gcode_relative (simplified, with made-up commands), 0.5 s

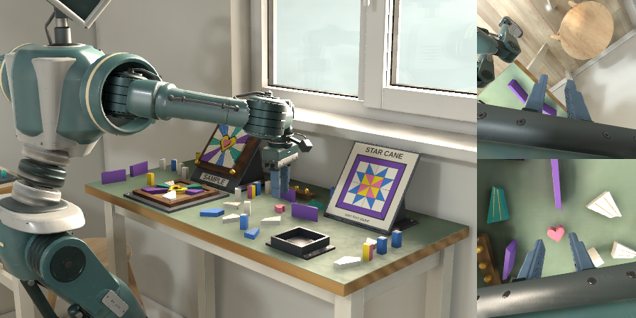R 450 -306 57, 0 -1 -100, -96 -28 1, 38. L 290 398 154, 0 -1 -100, 80 60 -1, 28. Base. Camera -763 -1481 572, 65 72 -25, 74 -68 -2

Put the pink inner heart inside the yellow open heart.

T1 G91 G1 X1.0 Y-0.3 Z-30.4 A0.1 B0.0 C-0.8 S37.6
